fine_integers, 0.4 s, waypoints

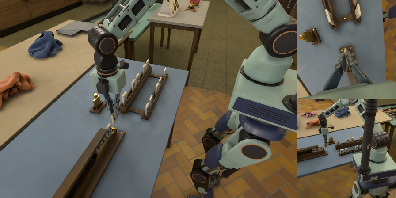R 477 337 128, 0 -1 -100, -99 -17 0, 7. Base. Camera 149 693 612, 34 -67 -66, -88 -47 2
47690,33692,12832,23968,-20265,79,666,0,0,0

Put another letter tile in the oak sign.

47641,34527,12663,24028,-20303,73,0,-2,-13,0
